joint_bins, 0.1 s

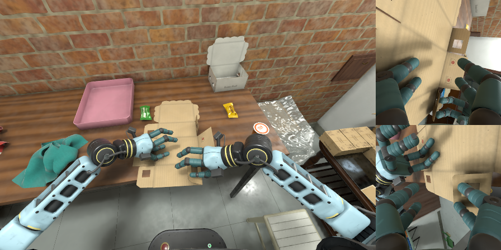R joints 6 41 -33 132 -113 62 -33, 339 -9 67, 11 79 -60, -8 -60 -80, 60, tips 19 -38 131, 19 38 131, -19 35 131, -19 -38 131. L joints 1 41 -25 121 -115 46 -33, 437 61 45, 41 -76 -50, 23 -45 86, 60, tips 19 38 131, 19 -38 131, -19 -38 131, -19 38 131. Torso joints 633. Base. Head -2 52. Camera 125 -3 547, 62 -2 -78, -3 -100 0

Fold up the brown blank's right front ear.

127 128 127 126 127 126 126 137 128 128 128 128 128 128 128 128 128 128 128 128 128 128 128 128 128 128 128 169 128 128 128 128 128 128 128 128 128 128 128 128 128 128 128 128 128 128
